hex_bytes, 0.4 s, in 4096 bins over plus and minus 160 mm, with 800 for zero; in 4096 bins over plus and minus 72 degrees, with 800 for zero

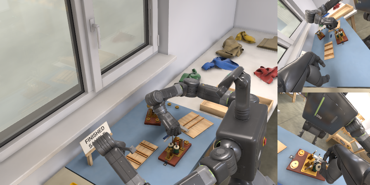R 137 1049 1202, 3 100 -2, 72 -4 -70, 0, tips 18 36 106, 19 55 107, 7 45 65, -10 42 57, -22 41 53. L -114 975 954, 0 100 1, -25 1 -97, 17, tips 15 -24 124, 15 -69 126, 7 -43 74, -10 -40 66, -21 -40 59. Base. Camera 1167, -2 54 84, 100 4 0

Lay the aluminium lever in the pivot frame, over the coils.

854896989806804733FFF800800800800800800800800800800800800800800800800800800800800800D2C800800800800800800800800800800800800800800800800800800
